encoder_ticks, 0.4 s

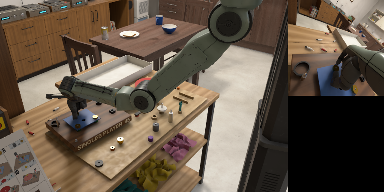R joints 2 34 58 -35 -79 71, 742 -129 79, 0 0 -100, 34 -94 0, 15, tips 19 32 128, 23 80 130, 8 53 80, -14 50 71. Torso joints 734. Base. Camera 56 831 869, 28 -81 -52, -94 -33 0
2070,2435,2710,1651,1154,2857,15,19,32,128,23,80,130,8,53,80,-14,50,71,734,0,0,2048

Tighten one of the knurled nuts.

2072,2420,2753,1660,1145,2819,16,21,31,128,23,81,131,8,53,88,-14,49,78,734,0,0,2048
